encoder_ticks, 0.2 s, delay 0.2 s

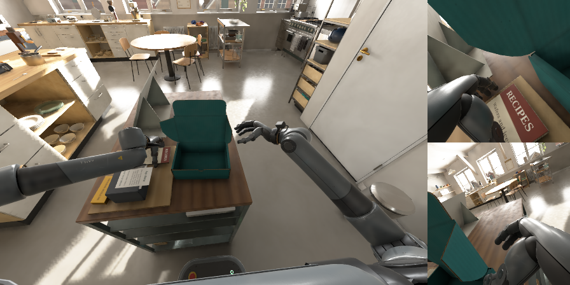R joints 4 49 -11 120 71 -41 53, 568 -158 988, 6 88 -47, 100 -8 -1, 56, tips 16 10 124, 27 83 125, 6 84 124, -16 83 121. L joints 55 73 -78 115 38 -53 76, 586 221 876, -4 0 -100, -100 -2 4, 96, tips 17 23 117, 30 -114 119, 6 -115 120, -19 -115 116. Torso joints 658. Base. Camera 130 -7 1413, 69 -6 -72, -9 -100 0
2099,2602,1928,3419,2851,1581,2648,56,16,10,124,27,83,125,6,84,124,-16,83,121,2672,2879,1159,3355,2481,1441,2912,96,17,23,117,30,-114,119,6,-115,120,-19,-115,116,658,0,0,2048

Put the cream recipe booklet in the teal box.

2099,2602,1928,3419,2851,1581,2648,56,16,10,123,26,83,125,6,84,124,-16,83,121,2680,2867,1161,3337,2493,1441,2900,96,16,23,116,29,-106,123,6,-107,124,-18,-107,121,658,0,0,2048
